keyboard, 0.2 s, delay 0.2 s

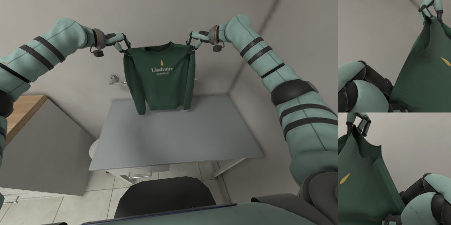R 89 225 572, -42 87 27, -72 -50 48, 0, tips 12 33 105, 18 39 104, 2 39 106. L -179 224 545, 36 86 36, -61 51 -60, 0, tips 12 -31 105, 18 -41 105, 3 -38 105. Base. Head -6 49. Camera 880, 0 77 64, 100 0 0

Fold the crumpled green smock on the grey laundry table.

R> a1 f7 w14 i1 e1 j1 L> a1 f7 w14 i2 q1 l1
